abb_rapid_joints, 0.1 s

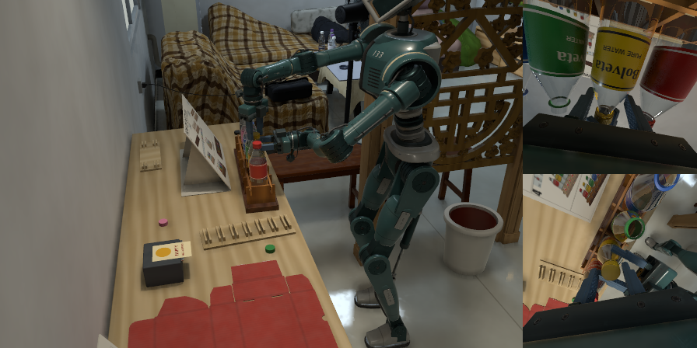R joints 83 -11 -76 42 -106 96 92, 548 71 245, -1 -1 -100, -65 -76 1, 42. L joints 58 22 -102 98 -34 -91 -73, 549 73 206, 99 12 -1, -12 99 0, 54. Torso joints 470. Base. Camera 522 1696 971, 1 -88 -48, -100 2 -4
T_ROB_R: MoveAbsJ [82.7,-11.1,-75.6,42.2,-106.3,95.7,92.0], vmax, fine, tool0;
T_ROB_R: g_MoveTo 42.0;
T_ROB_L: MoveAbsJ [58.0,22.3,-101.5,98.2,-33.5,-90.8,-73.0], vmax, fine, tool0;
T_ROB_L: g_MoveTo 53.6;
Set_torso [470.3];
Set_base [0.0,0.0,0.0];

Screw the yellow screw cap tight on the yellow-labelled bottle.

T_ROB_R: MoveAbsJ [82.4,-10.1,-75.6,44.1,-106.4,95.5,92.8], vmax, fine, tool0;
T_ROB_R: g_MoveTo 37.0;
